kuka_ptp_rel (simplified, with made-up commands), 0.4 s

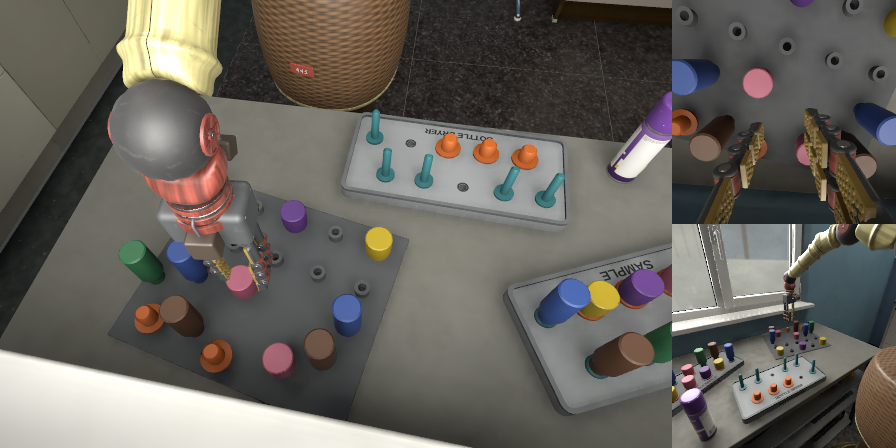R joints -13 42 19 61 0 58 -5, 756 174 169, 0 0 -100, -31 95 0, 43. Torso joints 337. Base. Camera 932 406 711, -46 -22 -86, -37 93 -4

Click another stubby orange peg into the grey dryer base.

PTP_REL {A1 2.96, A2 15.69, A3 -8.40, A4 -17.28, A5 0.18, A6 10.10, A7 0.26}
